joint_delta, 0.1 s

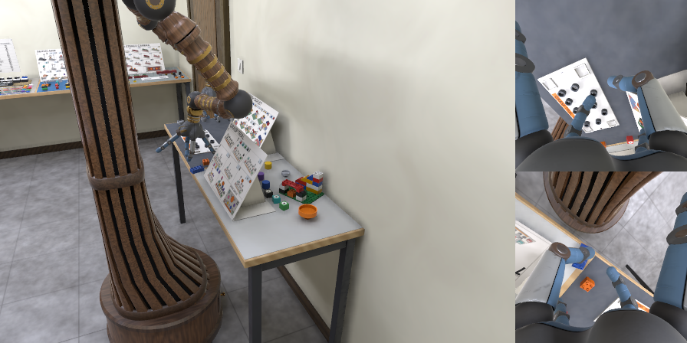R joints 9 38 -111 97 47 -79 14, 225 167 83, -21 2 -98, 6 100 1, 40, tips 0 -30 179, 146 0 158, 0 29 178, -143 0 160. L joints 82 76 -130 87 74 -51 -142, 484 622 119, 0 0 -100, 92 38 0, 40, tips 0 30 179, 146 0 157, 0 -30 178, -146 0 157. Torso joints 613. Base. Camera -114 -1546 864, 34 82 -45, 92 -38 0

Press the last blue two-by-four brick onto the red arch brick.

R480536460502459511467500t500500500i500500500m500500500r495500496 L500500500500500501500501t500500500i499500500m500500500r500500501 B500500500
